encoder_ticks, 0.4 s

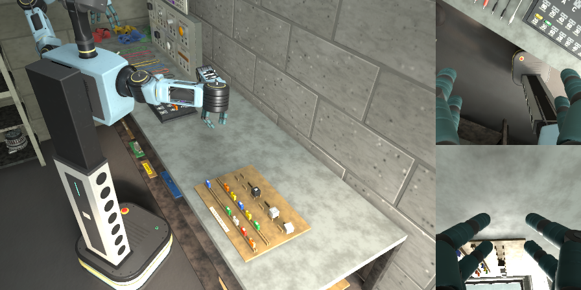R joints 105 81 -117 126 77 -103 76, 326 -397 963, -20 -39 -90, 86 -51 3, 38, tips 19 -27 131, 19 27 131, -19 27 131, -19 -27 131. L joints 153 53 -122 98 -52 107 -50, 401 270 1261, 0 0 -100, 0 -100 0, 112, tips 19 66 131, 19 -66 131, -19 -66 131, -19 66 131. Torso joints 730. Base. Camera -733 -1023 1828, 67 39 -63, 51 -86 1
3243,2972,717,3487,2921,872,2912,38,19,-27,131,19,27,131,-19,27,131,-19,-27,131,3792,2646,663,3160,1456,3264,1484,112,19,66,131,19,-66,131,-19,-66,131,-19,66,131,730,0,0,2048

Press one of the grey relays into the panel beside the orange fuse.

3221,3269,758,3519,2767,859,2649,39,19,-28,131,19,28,131,-19,27,131,-19,-27,131,3791,2645,663,3160,1455,3263,1484,112,19,66,131,19,-66,131,-19,-66,131,-19,66,131,730,0,0,2048
